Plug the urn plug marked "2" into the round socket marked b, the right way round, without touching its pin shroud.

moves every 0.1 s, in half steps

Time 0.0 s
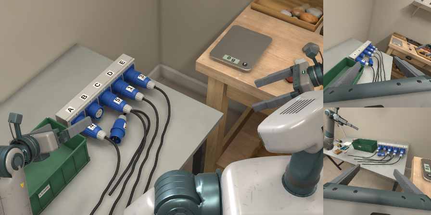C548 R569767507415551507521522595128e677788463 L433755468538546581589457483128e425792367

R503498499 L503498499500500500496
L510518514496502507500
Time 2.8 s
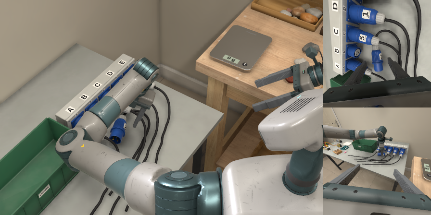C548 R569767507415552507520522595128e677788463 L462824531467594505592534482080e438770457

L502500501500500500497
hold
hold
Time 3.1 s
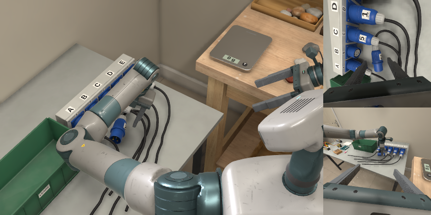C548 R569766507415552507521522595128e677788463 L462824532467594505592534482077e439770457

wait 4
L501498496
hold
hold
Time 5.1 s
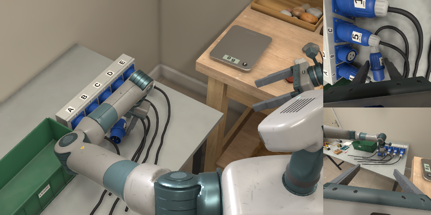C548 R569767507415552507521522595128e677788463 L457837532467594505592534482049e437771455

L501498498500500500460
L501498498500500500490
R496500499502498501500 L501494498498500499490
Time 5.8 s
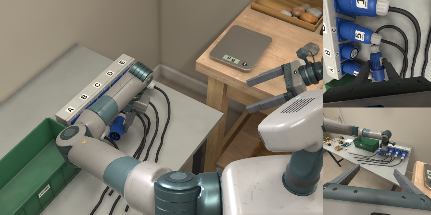C548 R563769509415552503512515598128e672788466 L457831530466594494592532479048e438766459

R436528517523476495500 L474436458482498503500e473426510
R436524515522476497500 L465444448489500501500e457426490
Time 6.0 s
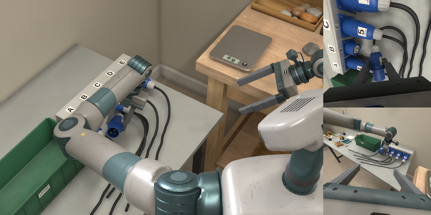C548 R557772511415553500505508600128e666788469 L455825527465593488592531477048e436759461

R436526517520476496500 L467452447497502497500e448436472
R433526518522476497490 L477458450499504489500e449454462
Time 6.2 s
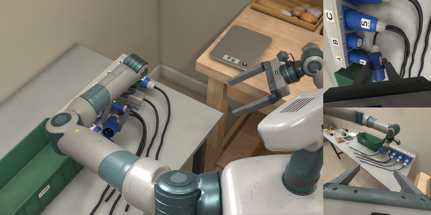C548 R551775512416554497497502600128e661788471 L452821522465593487592531476048e431753458

R430528521523476495500 L497464459502506482500e455472458
R426532520525474496488 L515468467504508474500e459480457
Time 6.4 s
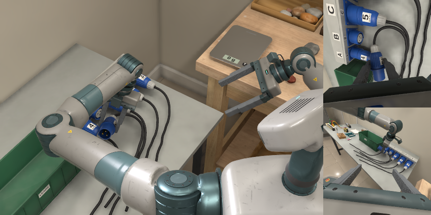C548 R546776513417555495491497600118e656787474 L451819519468594487593528475048e427750454

R423534521527472494500 L533470475507510466500
R421536522527470494490 L546472482506512462500
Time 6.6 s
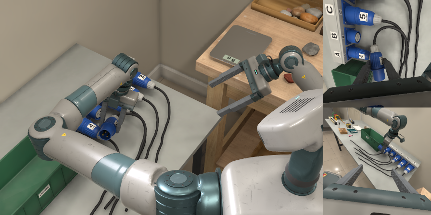C548 R538780516419557491481488597108e649786477 L453816516478597491594519472048e423748450

R419536522527470494500 L556474485506514458500
R420540520527470494489 L562480485505518460500
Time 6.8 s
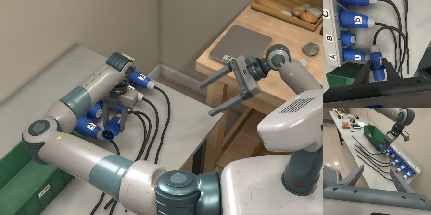C548 R532783517420559489474482595098e643784480 L456814515486599493595511469048e421748447

R423550515528470492500 L567490482504520461500
R427560511527470490488 L575502478503526465500
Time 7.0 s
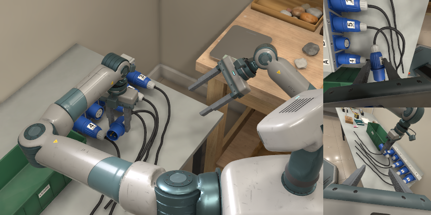C548 R523788520423562486462473589088e636782482 L463813514501600495593497463048e419748444

R430572506527470490500 L580518476502530469500
R434582501525468487488 L587530474501536473500
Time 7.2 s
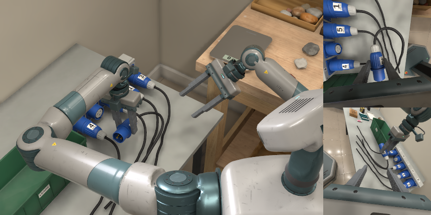C548 R517794521427566483453468582076e629781483 L470814512510599495588489455048e418749443

R435590498524468485500 L592540471499538477500
R440586497524470485500e413486503 L590542471499538478500
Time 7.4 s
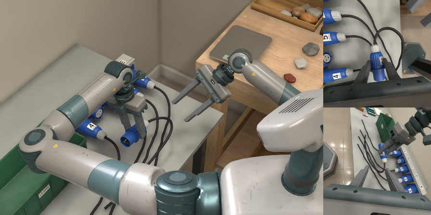C548 R511802521431570481443465574064e622779484 L477818510517598493581482445048e419752443

R454568498519476487500 L571532477499530483500
R472544497513484492500 L547520484498520487500
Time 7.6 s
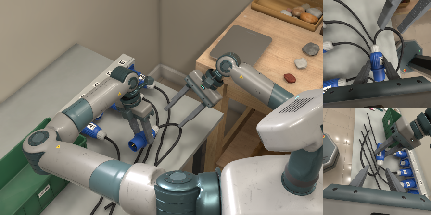C548 R507808521435573480437463569064e615778484 L483821508521597491576479438048e421755444

R488520498 L524508491
R497506497504498499497
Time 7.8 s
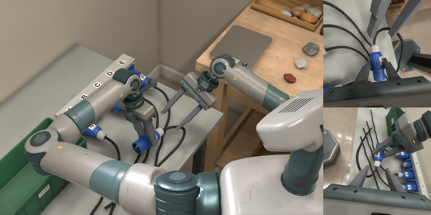C548 R504811520438575479433462564064e613778484 L487823507524597490571476434048e422756444

hold
hold
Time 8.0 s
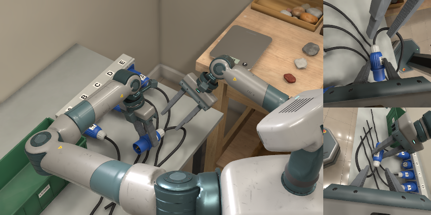C548 R504812520438576480433462563061e613778483 L487823507524596489571475434048e422757444

hold
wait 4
R503496497 L503494499
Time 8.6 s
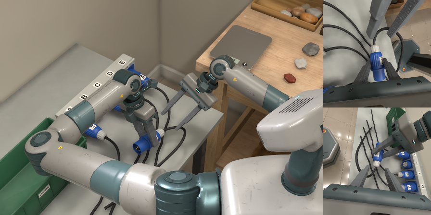C548 R504812520438576480433462564061e613778483 L487823507524596489571475434048e422757444

hold
R503496497
